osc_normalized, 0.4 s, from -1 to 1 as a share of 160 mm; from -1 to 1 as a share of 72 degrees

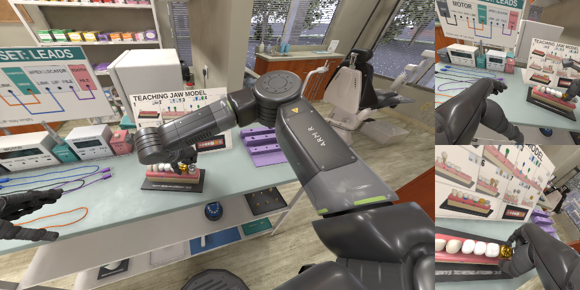R 465 -38 86, 0 1 -100, 71 -70 -1, 21, tips 14 22 124, 14 72 125, 7 44 67, -10 41 59, -22 40 53. L 356 267 172, 18 -68 -71, -97 -26 0, 96, tips 15 12 123, 21 -106 124, 4 -106 125, -13 -107 122, -28 -104 102. Base. Head -21 39. Camera 90 -27 513, 70 -27 -66, -35 -94 2

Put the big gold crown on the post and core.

[0.001, -0.028, 0.255, 0.018, -0.018, -0.003, 0.40, 0.004, -0.049, 0.000, 0.000, 0.048, 0.000, -0.006, 0.000, 0.023, 0.001, -0.014, 0.018, 0.002, -0.001, 0.025, 0.001, 0.002, -0.001, 0.000, 0.000, 0.000, -1.00, 0.000, 0.000, 0.000, 0.000, 0.000, 0.000, 0.000, 0.000, 0.000, 0.000, 0.000, 0.000, 0.000, 0.000, 0.000, 0.000, 0.000, 0.000, 0.000, 0.000]
